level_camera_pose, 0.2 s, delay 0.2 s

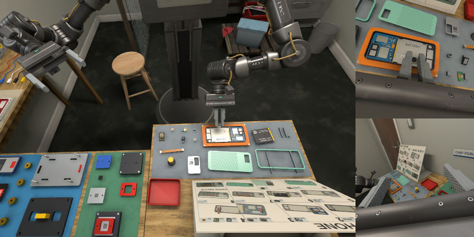R -342 330 359, 79 7 -61, -61 -2 -79, 110. L 129 621 347, 0 65 -76, -100 0 0, 12. Camera 675, -5 85 52, 100 6 0
R414583340579507439439498421110 L532655337500565424400500500012

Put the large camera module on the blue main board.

L550656335500564423400500500010
